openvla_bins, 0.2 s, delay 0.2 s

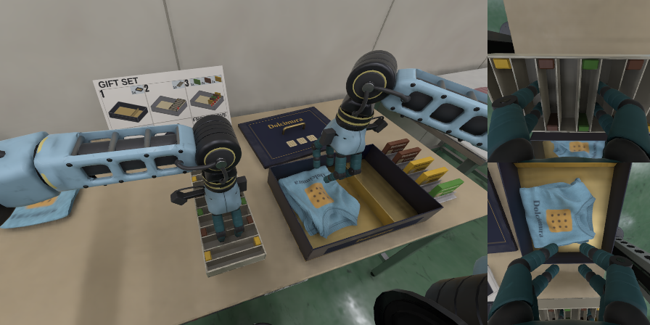R 205 16 490, -1 70 72, 29 69 -67, 29, tips 18 -23 132, 19 23 131, -19 22 131, -19 -23 131. L -43 124 468, 0 69 73, -29 -70 66, 68, tips 19 41 131, 19 -43 131, -19 -43 131, -19 42 131. Base. Head -17 46. Camera 555, 0 -69 -72

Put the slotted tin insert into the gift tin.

128 128 128 128 128 128 68 128 128 128 128 128 128 128 128 128 128 128 128 128 128 128 128 128 128 121 128 128 128 128 128 128 128 128 128 128 128 128 128 95 128 128 128
